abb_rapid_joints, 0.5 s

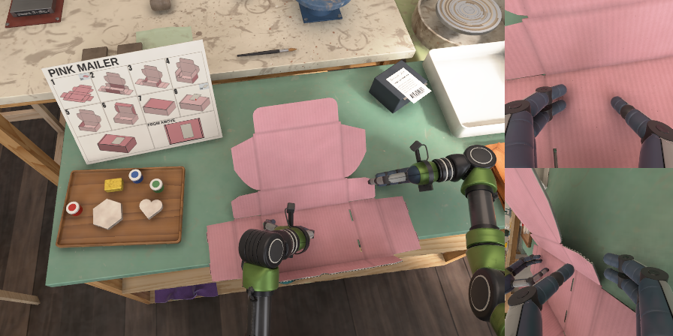R joints 19 41 43 85 -111 60, 680 -204 909, 21 75 -63, 31 -66 -68, 40, tips 0 -29 145, 12 28 147, -12 28 147. L joints -10 9 106 38 -89 85, 586 66 882, 48 -4 -88, -21 -98 -6, 60, tips 0 39 146, 12 -38 147, -12 -38 146. Torso joints 597. Base. Camera 318 165 1828, 44 -3 -90, -12 -99 -3
T_ROB_R: MoveAbsJ [18.8,40.5,42.9,84.7,-110.7,60.0], vmax, fine, tool0;
T_ROB_R: g_MoveTo 39.8;
T_ROB_R: Set_thumb [0.0,-28.9,145.4];
T_ROB_R: Set_index [11.5,28.1,146.7];
T_ROB_R: Set_middle [-11.5,27.9,146.7];
T_ROB_L: MoveAbsJ [-10.2,8.7,106.0,37.5,-88.9,85.2], vmax, fine, tool0;
T_ROB_L: g_MoveTo 59.9;
T_ROB_L: Set_thumb [0.0,38.9,145.5];
T_ROB_L: Set_index [11.5,-37.9,146.7];
T_ROB_L: Set_middle [-11.5,-38.4,146.4];
Set_torso [596.9];
Set_base [0.0,0.0,0.0];

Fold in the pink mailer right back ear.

T_ROB_R: MoveAbsJ [18.5,41.5,40.7,83.9,-110.1,58.8], vmax, fine, tool0;
T_ROB_R: g_MoveTo 40.2;
T_ROB_R: Set_thumb [0.0,-29.6,145.3];
T_ROB_R: Set_index [11.5,28.2,146.7];
T_ROB_R: Set_middle [-11.5,28.6,146.6];
T_ROB_L: MoveAbsJ [-10.4,8.4,103.8,37.1,-87.8,84.7], vmax, fine, tool0;
T_ROB_L: g_MoveTo 60.6;
T_ROB_L: Set_thumb [0.0,40.6,146.5];
T_ROB_L: Set_index [11.5,-37.6,146.7];
T_ROB_L: Set_middle [-11.5,-35.9,147.6];
Set_torso [595.7];
